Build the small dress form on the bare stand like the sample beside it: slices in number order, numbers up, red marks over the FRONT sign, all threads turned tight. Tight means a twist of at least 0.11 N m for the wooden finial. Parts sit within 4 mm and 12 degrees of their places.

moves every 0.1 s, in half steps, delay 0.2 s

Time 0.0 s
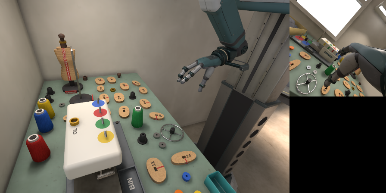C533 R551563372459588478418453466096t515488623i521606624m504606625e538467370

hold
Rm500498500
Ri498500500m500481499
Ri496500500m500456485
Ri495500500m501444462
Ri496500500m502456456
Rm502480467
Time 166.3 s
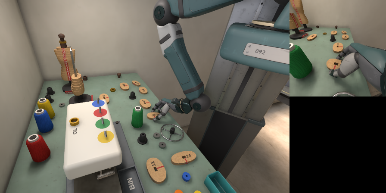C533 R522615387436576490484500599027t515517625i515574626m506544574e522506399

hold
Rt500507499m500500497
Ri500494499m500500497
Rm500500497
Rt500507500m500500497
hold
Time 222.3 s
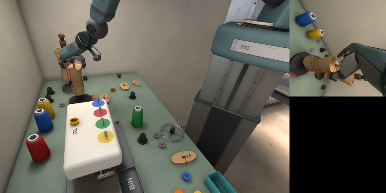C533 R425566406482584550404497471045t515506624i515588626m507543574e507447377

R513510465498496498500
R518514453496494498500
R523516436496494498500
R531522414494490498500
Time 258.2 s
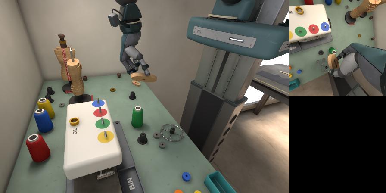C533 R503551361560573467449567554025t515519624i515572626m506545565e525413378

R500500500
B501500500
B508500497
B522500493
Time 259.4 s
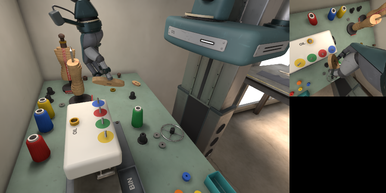C533 R473551349557573462453567558025t515519624i515572626m506545565e497413365

hold
hold
hold
hold
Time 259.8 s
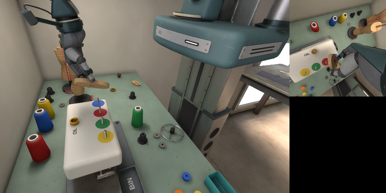C533 R464551346556573461454567559025t515519624i515572626m506545565e489413362

hold
hold
R486496521502520494500
R466494543507540489500
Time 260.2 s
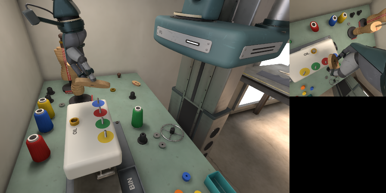C533 R465551346556573461454567559025t515519624i515572626m506545565e489413362

R446490568512560481500
R437484581516572475500
R433478587518578471500
R430476589523578468500
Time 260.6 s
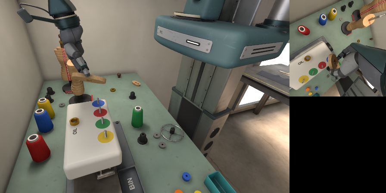C533 R458549354550571451476566571025t515519624i515572626m506545565e485415367

R422474590525578466500
R418472592527576464500
R418472596529572462500
R423476602529570462500
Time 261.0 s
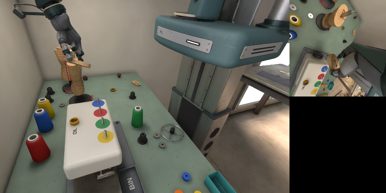C533 R443544373534570437533554578025t515519624i515572626m506545565e477423379

R436482613531568462500
R452488618531564462500
R471494604527554468500
R487498579520540476500
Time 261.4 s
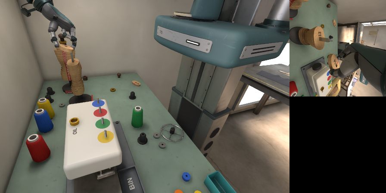C533 R427539395521576438580523555025t515519624i515572626m506545565e467440392

R496498544511522485500
hold
hold
hold
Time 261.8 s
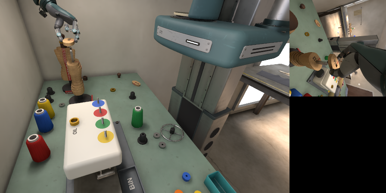C533 R423538413518581444595500530025t515519624i515572626m506545565e463455403

R500512498
R500524498502500500500
R500528498
R498524500
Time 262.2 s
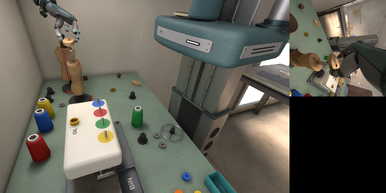C533 R423539413518581444595500530025t515519624i515572626m506545565e463456403

R500522500500500500500
R500524500
R500526500
R500530500
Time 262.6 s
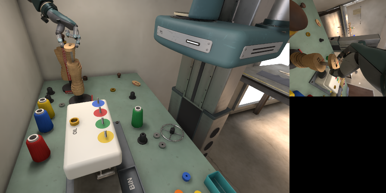C533 R423545413518581444596499530025t515519624i515572626m506545565e462459403

R500542500
R500552500
R500548500t501507499
R500534500t501505500i500495499
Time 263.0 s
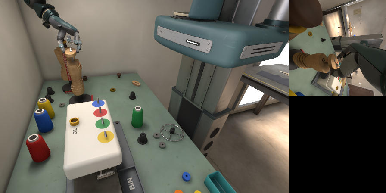C533 R423551413518581444596500530025t515519624i515572626m506545565e461464403

R500518500t500502500i500498500
Rt500499500i500501500
Rt500497500i501503500
Rt500495500i501505500
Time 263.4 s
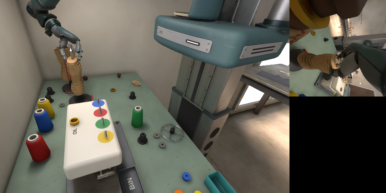C533 R423559413518581444596499530025t516518625i515572626m506545565e460470404

Rt500493500i500508500m500499504
Rt500497500i500506500m500500506
Rm500500506
Rm500500506
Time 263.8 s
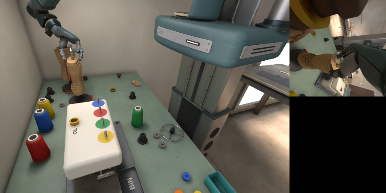C533 R423559413518581444596500530032t515514625i516577626m506544565e460470404

hold
Ri500499500
hold
Rm500500501
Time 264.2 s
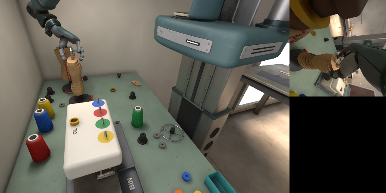C533 R423559413518581444596500530035t515513624i516581626m506544573e460470404

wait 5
R499482508496498504500
R499466512491494511500t500501500i500499500
R506460500482478527500t500505500i500495500m500500499
R520464482473462540500t500501500i499500500m499500500
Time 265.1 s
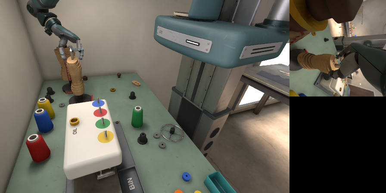C533 R423557414517581443595502531034t515513624i516580626m506544574e460469404

R533466469470450548500t500505499i500496499m500500499
R541466463474444552500t500499500i500501500m500500501
R543464463478440552500i500501500
R543464467482440549500
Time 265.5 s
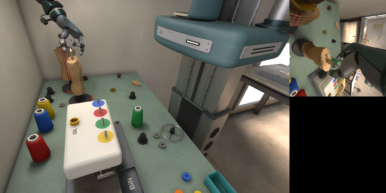C533 R427549410512573433577536553029t516517624i515577625m506544574e466448403

R537470471487448539500
R528478478492458527500
R515488487497476514500
hold
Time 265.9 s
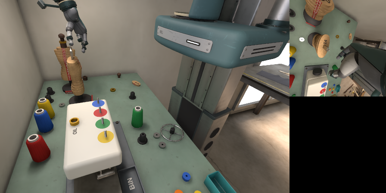C533 R436542403517570431536561571031t515515624i515579626m506544575e478426397

R498500500500500500500
R498500500500500500500
hold
hold
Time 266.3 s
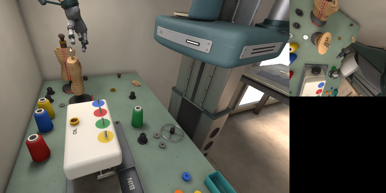C533 R437541402518570431528563572032t515515625i515579626m506544575e481422396

B496500501
B490500503
B483500506
B476500510
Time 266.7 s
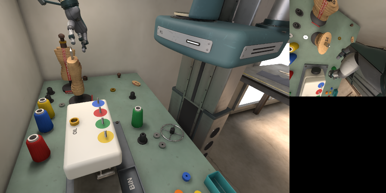C533 R437542402519570431528563572032t515515625i515579626m506544575e482422396

B468500513
B461499515
R504500502 B456499517
B450499518
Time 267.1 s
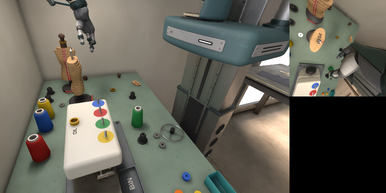C533 R447542405520570432526563573032t515515625i515579626m506544575e490422399

B445499519
B440499521
B435499522
B432498524
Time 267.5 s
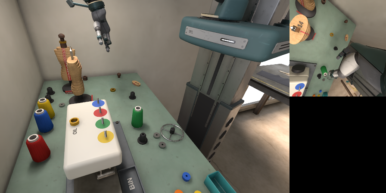C533 R464542411524570433522563574032t515515625i515579626m506544575e506422407

R500500500 B429498526
B427498525
R500500500 B426498524
B425498526
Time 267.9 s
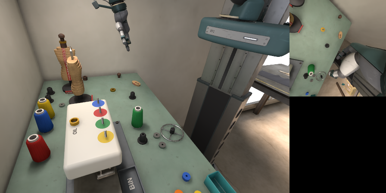C533 R487542420529570435516563576032t515515625i515579626m506544575e528422418

B425498526
B426498526
B428498525
B429498524
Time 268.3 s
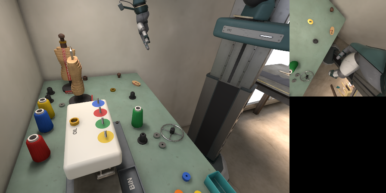C533 R511542432534570437511563577032t515515625i515579626m506544575e552422434

B432498523
B436499522
B440499520
B445499520
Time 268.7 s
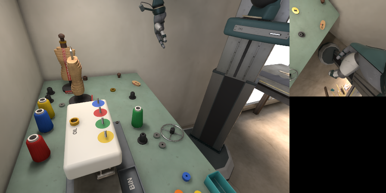C533 R532542444538570440505563577032t515515625i515579626m506544575e574422449

B450499519
R498500500 B456499515
B462499513
B469499510
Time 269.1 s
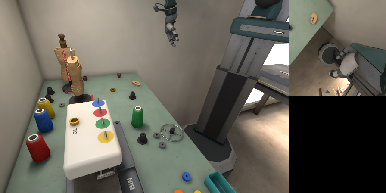C533 R548542455542570442501563577032t515515625i515579626m506544575e590422463

B476500507
B483500505
B490500504
hold
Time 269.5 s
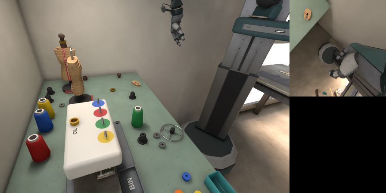C533 R556541462543570443498564577032t515515625i515579626m506544575e599422472

hold
hold
hold
hold
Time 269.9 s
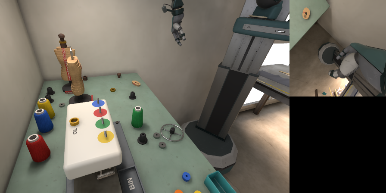C533 R557542463543570443498563577032t515515625i515579626m506544575e600422474

hold
hold
R482518499493484509500
R464536499488464521500
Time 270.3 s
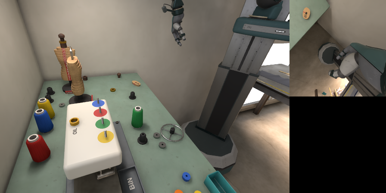C533 R557542462544570444498563577032t515515625i515579626m506544575e600422473

R444556501483446531500
R432568502485432539500
R428576502490426545500
R428578502496424548500
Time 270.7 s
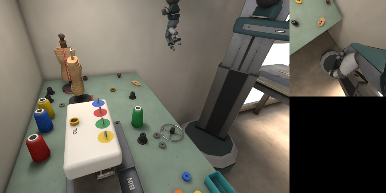C533 R548550463548573451466567566032t515515625i515579626m506544575e597426474

R430580502502424546500
R430582502508424547500
R430582500512426547500
R432578498518428548500
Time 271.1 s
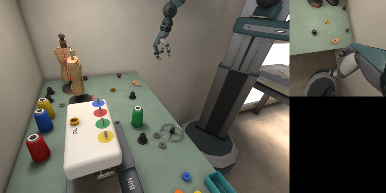C533 R533567464543587475419549532032t515515625i515579626m506544575e590436473

R434576499524428548500
R436574499530428547500
R436572501536430545500
R438570501541434543500
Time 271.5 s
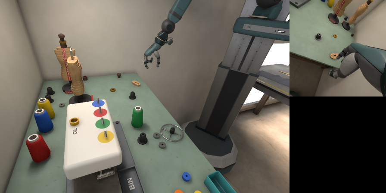C533 R518584465517598506402518488032t515515625i515579626m506544575e583449472

R440570501545438544500
R446572502547442542500
R460574501539456535500
R474568500528470524500
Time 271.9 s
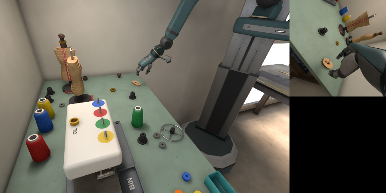C533 R503598467478591535416501446032t515515625i515579626m506544575e578468470

R488542499515484513500
hold
R500502498
hold
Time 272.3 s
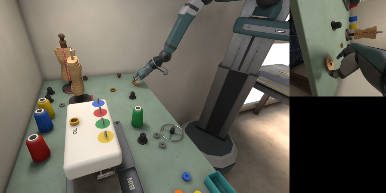C533 R498609468459580544427500432032t515515625i515579626m506544575e577485469

R500502500500500500500
R500512500
R500524500t500505500i500495500
R500528500
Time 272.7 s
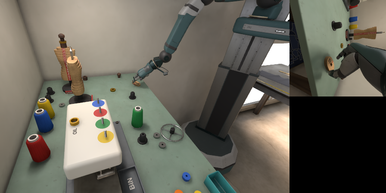C533 R498610467458580544427500431032t515515625i515579626m506544575e577486469

R500522500t500505500i500495500
R502512500t500505500i500494500
Ri500494500
Rt500504500i500494500
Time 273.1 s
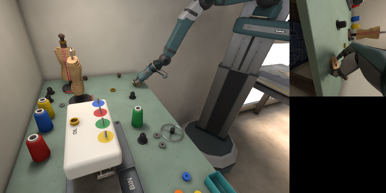C533 R498615468459580544427500431025t516519625i515574626m506544575e577491469

Rt500501499i500498499m500500499
Rt500505499i500495499m500500498
Rt500507498i501494498m500500497
R500500500498502498500m500500497
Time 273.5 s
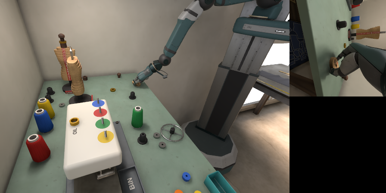C533 R498615467459580544427500431022t516521624i515571626m506544574e577491469

R498500502489512491500t500507499i501494499m500500497
R494496501477524482500m500500497
R494496503468534477500m500500497
R494496503466538477500i500493499m500500497
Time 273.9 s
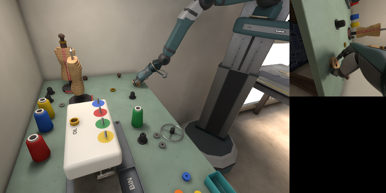C533 R498615468464584542423500436020t515522624i516570625m506544571e577491470

R496496504473532482500
R496492502481522488500t501506499m500500497
R500480500491514493500
R502464500492510495500
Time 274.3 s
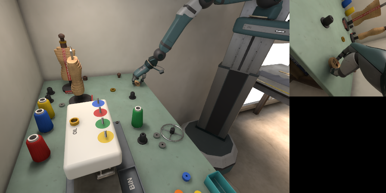C533 R497614468486595529410500456020t515522624i515570625m506544568e577489471

R510442495483522487500m500501498
R519424490472540476500
R525418486465554467500
R529422486463564461500
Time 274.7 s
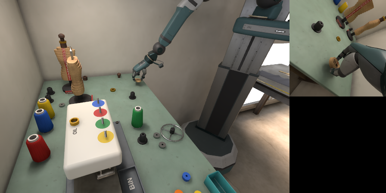C533 R499605467496598519405503469021t515522624i515570625m506544565e576482471

R531426487467570457500
R533426487471572457500
R535424485478574456500
R537420485484574456500
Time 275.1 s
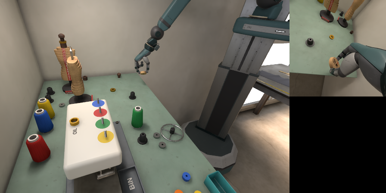C533 R506589462525596489404526511021t515522624i515570625m506545564e578466472

R537416485490574455500
R541412485496576453500
R542410481502576454500
R544406480510574455500
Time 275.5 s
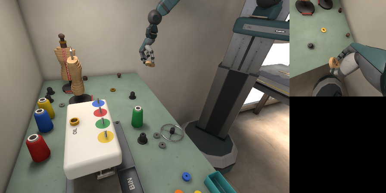C533 R515572458539583460435555552021t515522624i515570625m506545564e581455471

R544406478516572455500
R544406476524572456500
R544410476530570456500
R544412478535566461500
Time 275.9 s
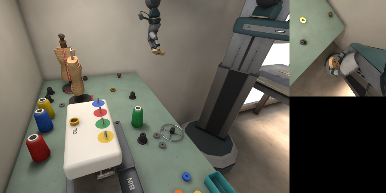C533 R524552453537574445490563577021t515522624i515570625m506545564e584446469

R538424483535554467500
R529440490528540474500
R516468495517522485500
hold
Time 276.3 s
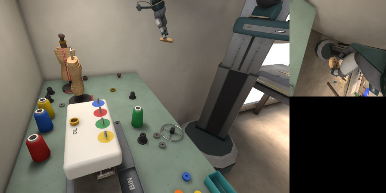C533 R532535449532578447539540583021t515522624i515570625m506545564e586443465

hold
hold
R500500500500500498500 B502500499
B507500497
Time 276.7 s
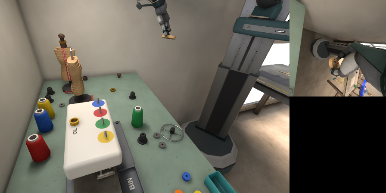C533 R533533449532580449546534582021t515522624i515570625m506545564e587443464

B514500494
B521500491
B529500487
B536499484
